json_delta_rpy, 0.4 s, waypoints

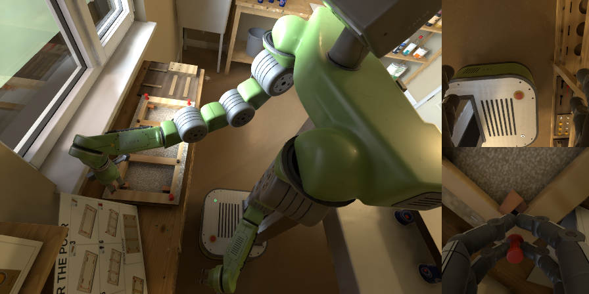R 599 61 864, -1 -1 -100, -71 70 0, 0, tips 19 -6 146, 18 7 146, -18 12 147, -18 -13 147. L 148 349 572, 0 0 -100, 99 -11 0, 126, tips 18 74 147, 18 -74 147, -18 -74 147, -18 74 147. Base. Camera 279 366 1636, -9 -57 -82, -99 -5 14

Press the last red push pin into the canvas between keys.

{"right": {"position": {"x": 3.3, "y": 11.8, "z": -1.4}, "rotation": {"roll": 0.5, "pitch": -0.4, "yaw": -0.2}, "thumb": {"thumb_x": 0.0, "thumb_y": 2.7, "thumb_z": -1.1}, "index": {"index_x": 0.0, "index_y": -3.1, "index_z": -1.0}, "middle": {"middle_x": 0.0, "middle_y": -6.2, "middle_z": -2.2}, "ring": {"ring_x": 0.0, "ring_y": 5.8, "ring_z": -2.0}}, "left": {"position": {"x": -0.2, "y": -0.9, "z": 0.5}, "rotation": {"roll": -0.1, "pitch": -0.1, "yaw": -0.7}}, "base": {"forward": 0.0, "left": -0.1, "turn_left": 0.0}}
